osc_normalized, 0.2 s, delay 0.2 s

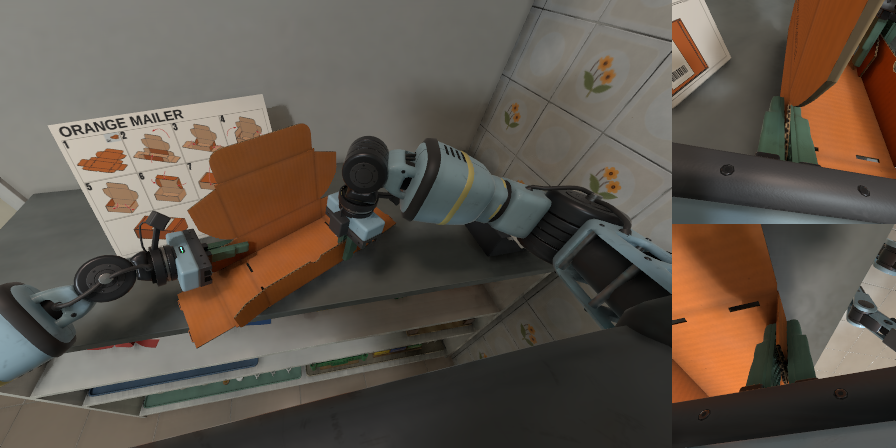R 465 -100 66, -7 15 -99, -91 -42 0, 8. L 511 111 86, 39 -85 -34, -90 -43 4, 2. Base. Head -12 48. Camera 162 -16 507, 65 -14 -75, -21 -98 0

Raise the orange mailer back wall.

[-0.016, 0.049, -0.006, 0.000, -0.006, -0.104, 0.86, 0.062, 0.016, -0.005, -0.012, 0.001, -0.093, 0.98, 0.000, 0.000, 0.000, 0.000, 0.000]
